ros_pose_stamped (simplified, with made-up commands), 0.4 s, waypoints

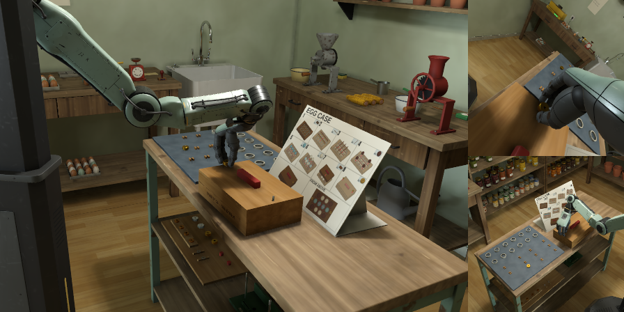R 383 -477 109, 1 0 -100, 75 66 0, 21, tips 20 35 149, 31 75 151, 8 75 150, -13 48 79. Base. Camera -1001 -586 674, 93 6 -37, 8 -100 4
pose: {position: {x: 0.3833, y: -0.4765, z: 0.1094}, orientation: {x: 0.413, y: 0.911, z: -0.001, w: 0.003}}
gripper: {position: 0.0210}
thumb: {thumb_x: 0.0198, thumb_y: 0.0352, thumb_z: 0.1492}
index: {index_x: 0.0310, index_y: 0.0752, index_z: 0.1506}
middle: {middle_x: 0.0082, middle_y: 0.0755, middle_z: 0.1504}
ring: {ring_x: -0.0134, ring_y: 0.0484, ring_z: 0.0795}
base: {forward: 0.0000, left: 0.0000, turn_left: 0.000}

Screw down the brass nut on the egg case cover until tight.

pose: {position: {x: 0.3834, y: -0.4764, z: 0.1092}, orientation: {x: 0.446, y: 0.895, z: -0.001, w: 0.002}}
gripper: {position: 0.0030}
thumb: {thumb_x: 0.0226, thumb_y: 0.0628, thumb_z: 0.1392}
index: {index_x: 0.0291, index_y: 0.0604, index_z: 0.1456}
middle: {middle_x: 0.0072, middle_y: 0.0634, middle_z: 0.1451}
ring: {ring_x: -0.0134, ring_y: 0.0484, ring_z: 0.0745}
